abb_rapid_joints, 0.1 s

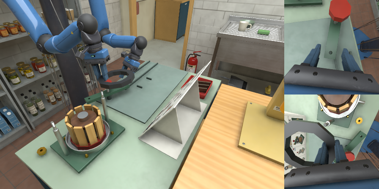R joints -27 26 94 -2 -112 -107, 548 12 1041, 15 4 -99, -73 -67 -14, 22. L joints 15 -1 101 33 -106 84, 419 189 911, 1 -54 -84, -100 -3 0, 60. Torso joints 781. Base. Camera 1174 -204 1420, -66 45 -60, 57 82 -1
T_ROB_R: MoveAbsJ [-26.5,26.0,94.2,-1.6,-111.5,-106.8], vmax, fine, tool0;
T_ROB_R: g_MoveTo 21.8;
T_ROB_L: MoveAbsJ [15.5,-1.3,101.2,32.9,-106.0,83.7], vmax, fine, tool0;
T_ROB_L: g_MoveTo 59.7;
Set_torso [780.8];
Set_base [0.0,0.0,0.0];

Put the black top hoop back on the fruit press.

T_ROB_R: MoveAbsJ [-19.5,25.3,98.3,2.6,-113.0,-88.8], vmax, fine, tool0;
T_ROB_R: g_MoveTo 11.9;
T_ROB_L: MoveAbsJ [15.5,-1.2,101.1,32.9,-106.0,83.7], vmax, fine, tool0;
Set_base [-0.1,-0.1,0.0];
